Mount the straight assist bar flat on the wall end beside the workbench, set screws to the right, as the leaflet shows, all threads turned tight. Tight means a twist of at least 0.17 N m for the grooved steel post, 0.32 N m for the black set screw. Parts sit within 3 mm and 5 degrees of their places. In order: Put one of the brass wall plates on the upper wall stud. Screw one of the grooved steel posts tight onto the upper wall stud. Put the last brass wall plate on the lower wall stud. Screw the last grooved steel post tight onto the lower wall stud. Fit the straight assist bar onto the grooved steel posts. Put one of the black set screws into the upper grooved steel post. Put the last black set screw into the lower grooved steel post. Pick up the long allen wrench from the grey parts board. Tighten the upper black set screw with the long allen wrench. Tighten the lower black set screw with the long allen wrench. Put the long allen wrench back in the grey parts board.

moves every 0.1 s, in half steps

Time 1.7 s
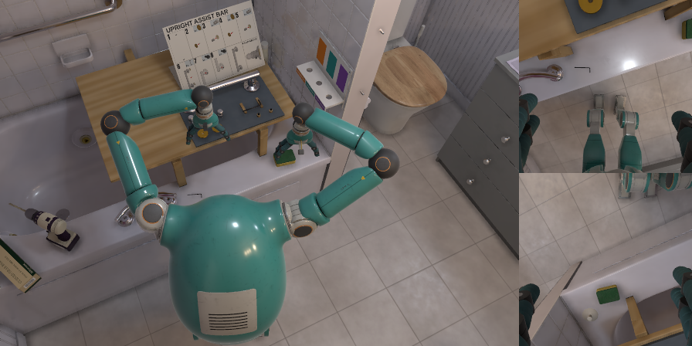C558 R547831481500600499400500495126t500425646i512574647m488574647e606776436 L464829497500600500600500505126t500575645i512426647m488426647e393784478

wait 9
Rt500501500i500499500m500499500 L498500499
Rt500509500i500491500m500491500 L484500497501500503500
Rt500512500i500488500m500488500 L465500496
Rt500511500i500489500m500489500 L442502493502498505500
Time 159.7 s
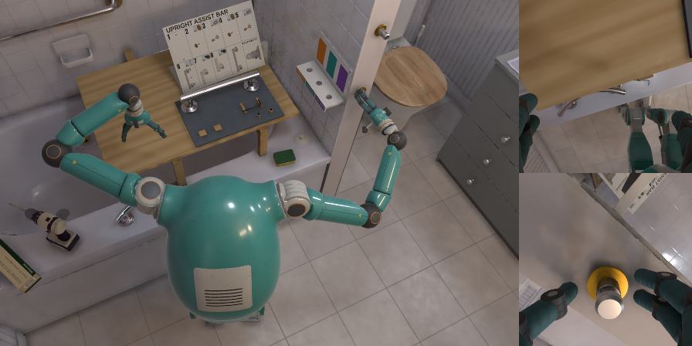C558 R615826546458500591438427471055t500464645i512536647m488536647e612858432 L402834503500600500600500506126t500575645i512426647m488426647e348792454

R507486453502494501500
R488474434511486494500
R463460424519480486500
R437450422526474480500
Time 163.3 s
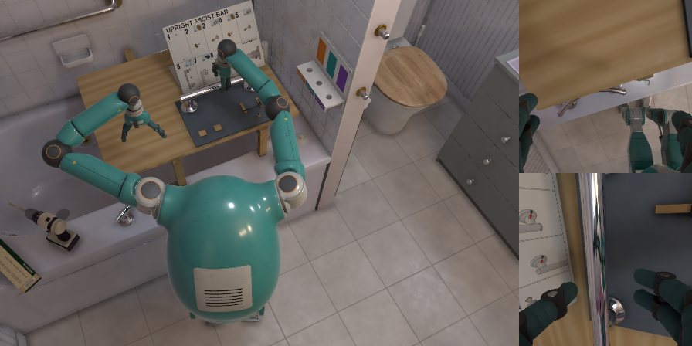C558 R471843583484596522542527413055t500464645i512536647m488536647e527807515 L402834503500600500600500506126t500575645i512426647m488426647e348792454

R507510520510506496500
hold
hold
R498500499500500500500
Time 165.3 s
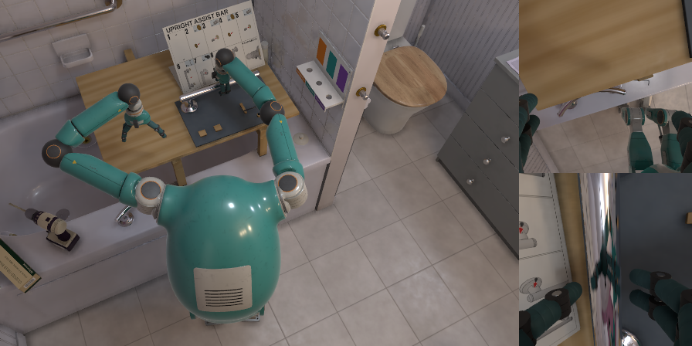C558 R469858589487595527541530414045t500469646i512531647m488531647e523813515 L402834503500600500600500506126t500575645i512426647m488426647e348792454

Rt500505500i500495500m500494500
Rt500505500i500495500m500494500
Rt500505500i500495500m500494500
Rt500505500i500495500m500494500
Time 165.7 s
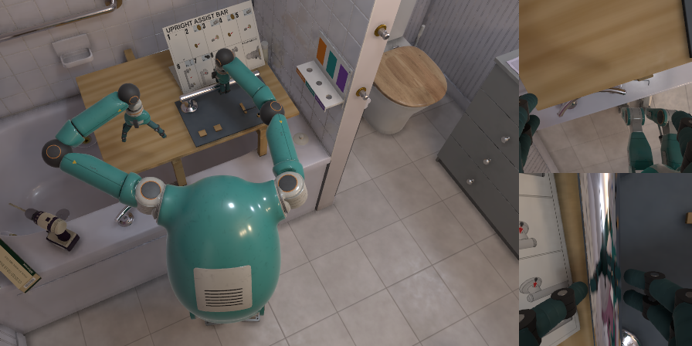C558 R469858589487595527541530414033t500475646i512525647m488524647e523813515 L402834503500600500600500506126t500575645i512426647m488426647e348792454

Rt500505500i500495500m500494500
Rt500505500i500495500m500494500
Rt500501500i500495500m500499500
Rt500505498i500496499m500495498
Rt500518493i500488496m500486495
Rt500529487i500480492m500477491
Rt500531484i500477490m500475489
Rt500531484i500476490m500475489
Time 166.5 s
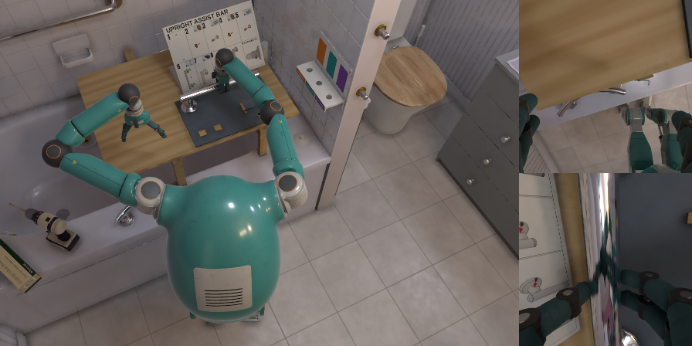C558 R469858589487595527541530414024t500479645i512521646m488520646e523813515 L402834503500600500600500506126t500575645i512426647m488426647e348792454

hold
Rt500530485
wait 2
R502482501
R504464500500498500500
R506442500503494499500
R513424499504490500500
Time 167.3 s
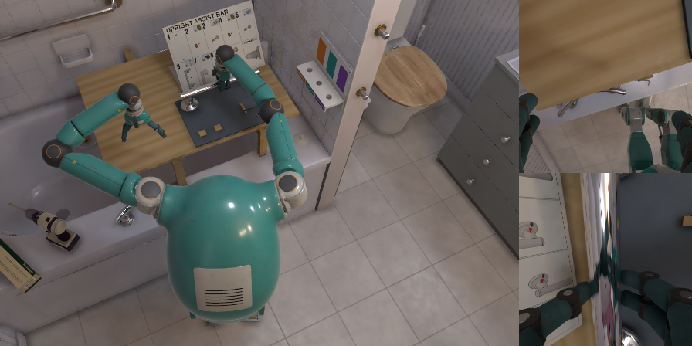C558 R470852589487595527543530415024t500479645i512521646m488520646e523810515 L402834504500600500600500506126t500575645i512426647m488426647e348792454

R523408497506482500500
R534398492508472501500
R544398488511464500500
R553402483513458499500
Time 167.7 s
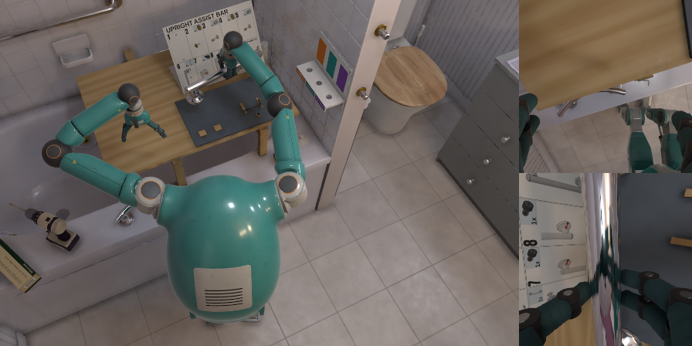C558 R477832588481594529558535426024t500479645i512521646m488520646e531801515 L402834503500600500600500506126t500575645i512426647m488426647e348792454

R558410476516452498500
R561420469517450496500
R562434461516450494500
R564444455514452493500e574496488
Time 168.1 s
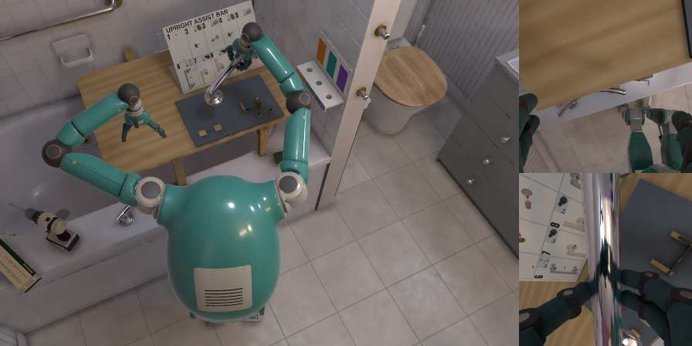C558 R488817583473591531578540452024t500479645i512521646m488521646e548797513 L402834503500600500600500506126t500575645i512426647m488426647e348792454

R566454447514452493500e575504486
R566462441514450493500
R568470435513448495500
R569472429512448496500
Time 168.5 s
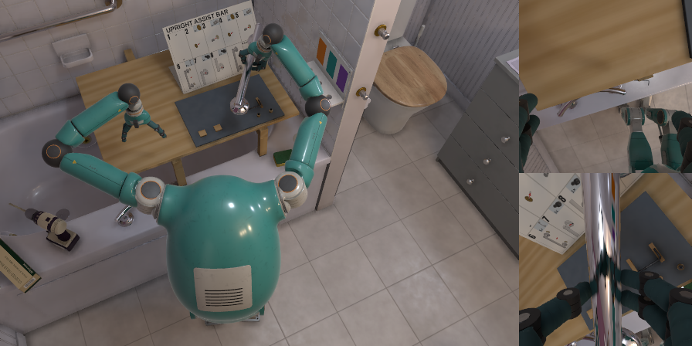C558 R504807570465589529592538493024t500479645i512521646m488520646e566798509 L402834503500600500600500506126t500575645i512426647m488426647e348792454

R567476422511450500500
R565478417509450504500
R564480414510450506500
R561480411511450511500
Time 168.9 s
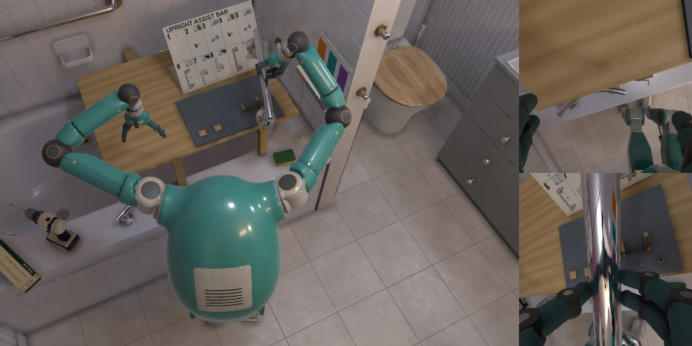C558 R518802552454586521587539531024t500479645i512521646m488521646e583802501 L402834503500600500600500506126t500575645i512426647m488426647e348792454

R556476408511452515500
R551470409513454521500
R550464412515458526500
R550460417517462531500
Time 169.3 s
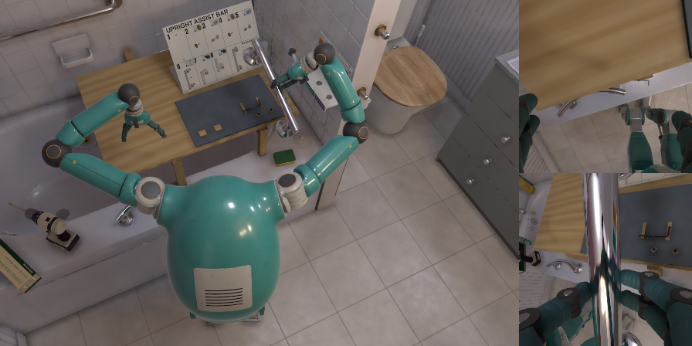C558 R529796533437576511565545562024t500479645i512521646m488521646e598807488 L402834503500600500600500506126t500575645i512426647m488426647e348792454

R552460428519470532500
R553464442522478531500
R550470458521484528500
R551474472520490526500
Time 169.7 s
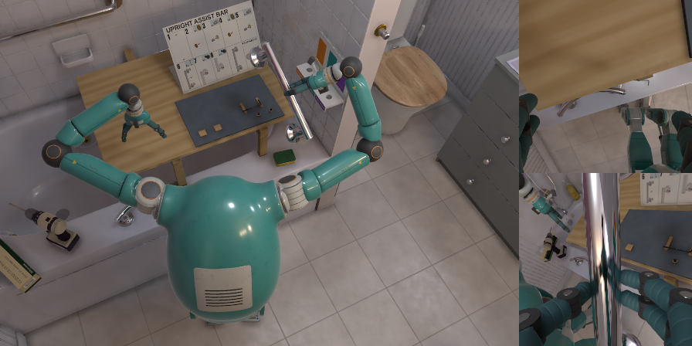C558 R540789520420559510542545579024t500479645i512521646m488521646e609812473 L402834503500600500600500506126t500575645i512426647m488426647e348792454

R558474481522494525500
R570474484526500526500
R587478489530508528500
R602484495532514527500
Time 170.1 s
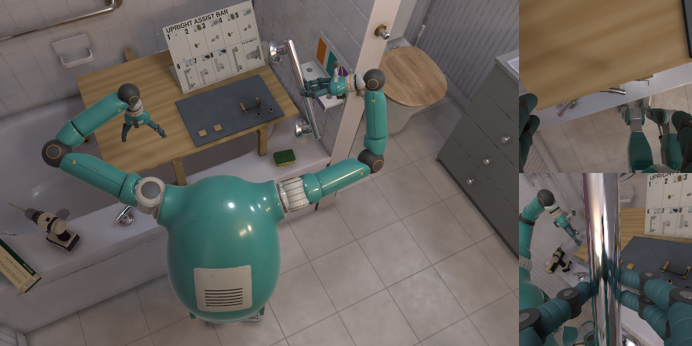C558 R555784516411541520535536587024t500479645i512521646m488521646e611825470 L402834503500600500600500506126t500575645i512426647m488426647e348792454

R608490500531518524500
R608496502529522519500
R608500500529526514500e508538466
R609502494528528510500e512532457
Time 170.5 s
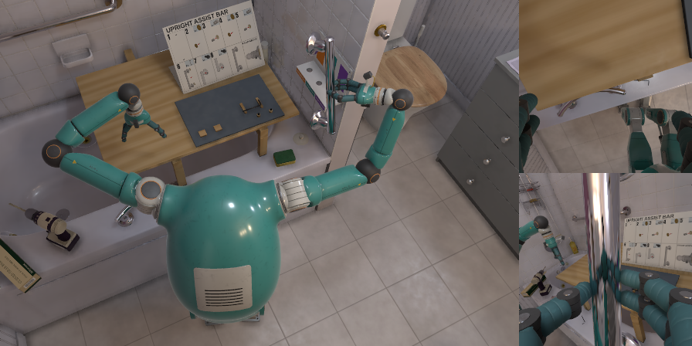C558 R578783517411521541545521587024t500479645i512521646m488520646e612837465 L402834503500600500600500506126t500575645i512426647m488426647e348792454

R608502487527528507500e514524452
R604504485526528506500e510522461
R600508484524528504500e508522460
R596512484522526500500e506520459
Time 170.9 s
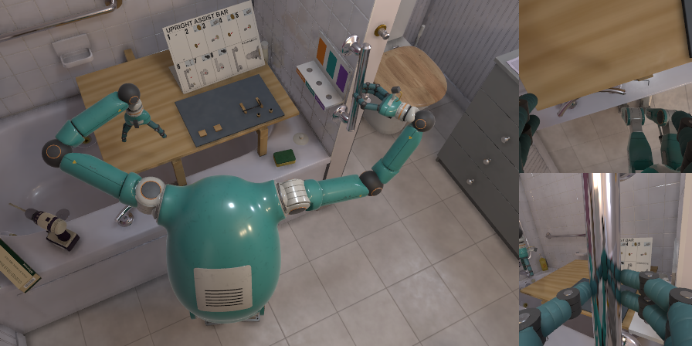C558 R601784514422508562562507578024t500479645i512521646m488520646e614842456 L402834503500600500600500506126t500575645i512426647m488426647e348792454

R582512491517522501500e504512476
R565510501512518503500e500510489
R540506513507512503500
R523498516504508502500
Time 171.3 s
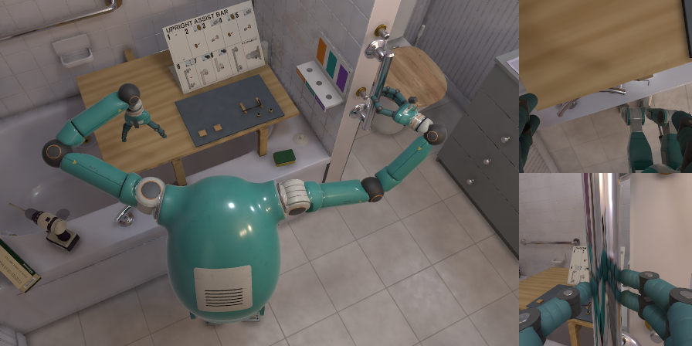C558 R616787514430501572572501570024t500479645i512521646m488520646e615844452 L402834503500600500600500506126t500575645i512426647m488426647e348792454

R510494513
hold
hold
R498498499502500501500i500475489m500475490
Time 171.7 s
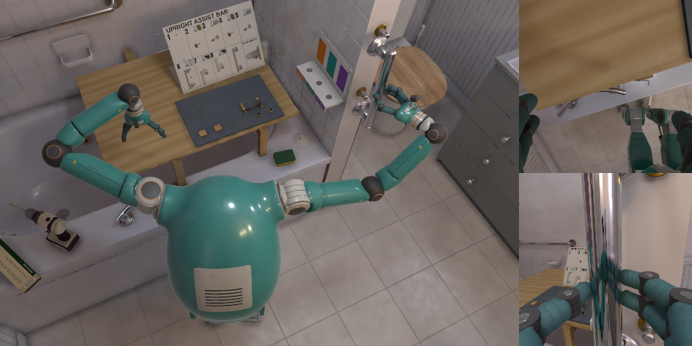C558 R618786516432501573573500568024t500479645i512521646m488520646e615843453 L402834503500600500600500506126t500575645i512426647m488426647e348792454

hold
R502498501
R516498509502500501500
R533498520503498503500
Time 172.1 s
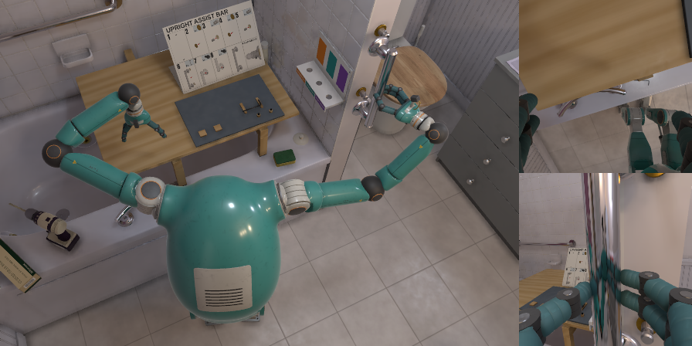C558 R618787516432500573573500568024t500479645i512521646m488520646e615843453 L402834503500600500600500506126t500575645i512426647m488426647e348792454

R544498529505498504500
R545498532506498502500
R526498531
R504496526
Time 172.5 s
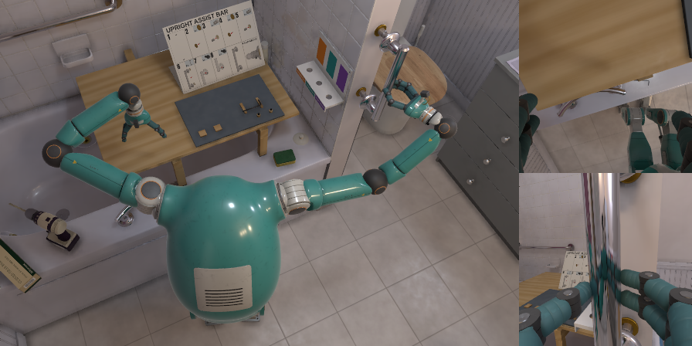C558 R627787523430497572572500570024t500479645i512521646m488520646e616835456 L402834503500600500600500506126t500575645i512426647m488426647e348792454

hold
R497496503
R498498499
hold
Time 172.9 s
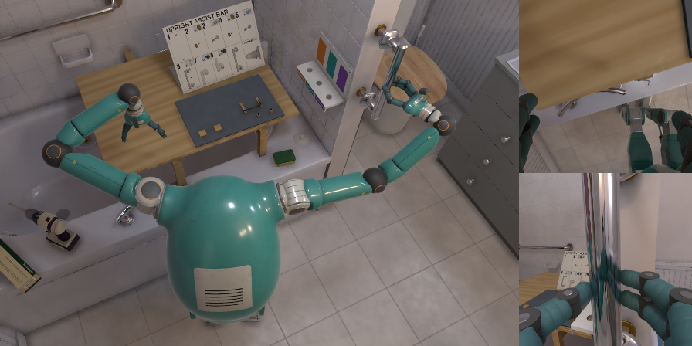C558 R627787525431497572572500569024t500479645i512521646m488520646e615835457 L402834503500600500600500506126t500575645i512426647m488426647e348792454

hold
R497496503
R495496507
R494498508
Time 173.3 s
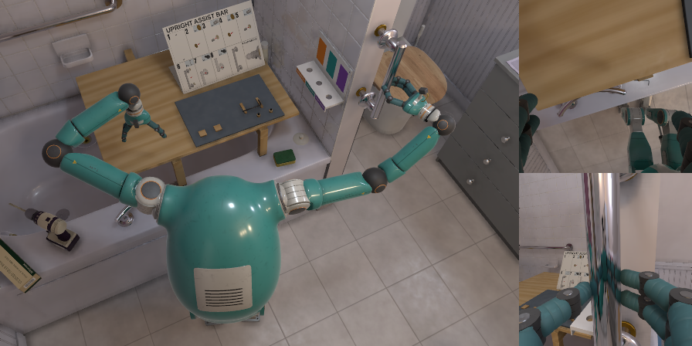C558 R626787526431497572572500569024t500479645i512521646m488520646e615835457 L402834503500600500600500506126t500575645i512426647m488426647e348792454

R494498508
R495498511
R495496511
R494496508
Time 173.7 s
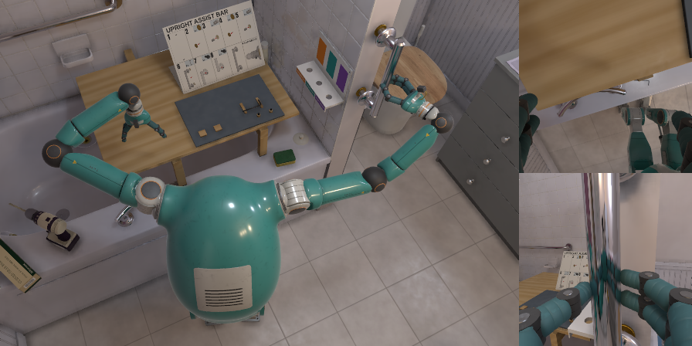C558 R626787528431497572572500569024t500479645i512521646m488520646e615835458 L402834503500600500600500506126t500575645i512426647m488426647e348792454

R494496508
R494498508
R494498508
R494498508
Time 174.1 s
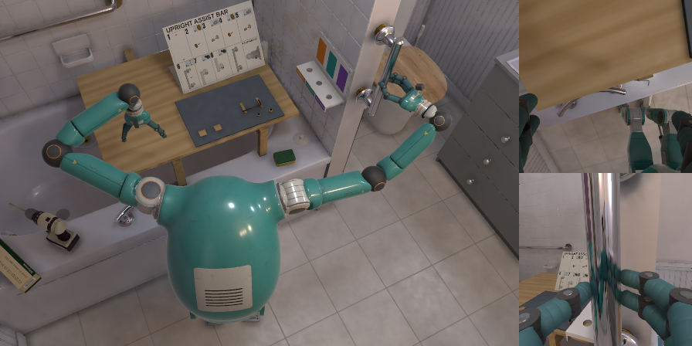C558 R625787530431497572572500569024t500479645i512521646m488520646e615835459 L402834503500600500600500506126t500575645i512426647m488426647e348792454

R494496508
R494496508
R494496508
R494498508
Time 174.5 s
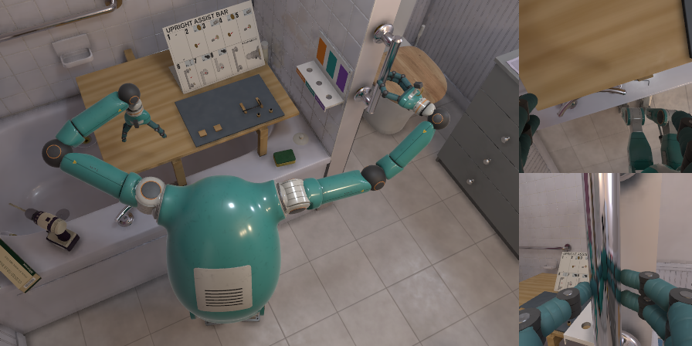C558 R623787532431497572572500569024t500479645i512521646m488520646e615835459 L402834503500600500600500506126t500575645i512426647m488426647e348792454

R494498508
R494498508
R494496508
R496496509
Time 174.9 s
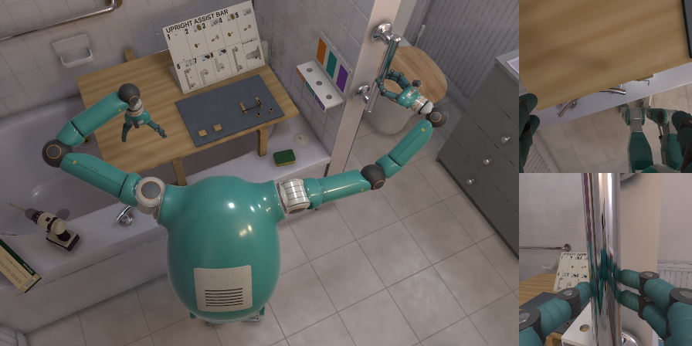C558 R622787534431497572572500569024t500479645i512521646m488520646e614835460 L402834503500600500600500506126t500575645i512426647m488426647e348792454

R496496509
R494498508
R494496508
R494498510
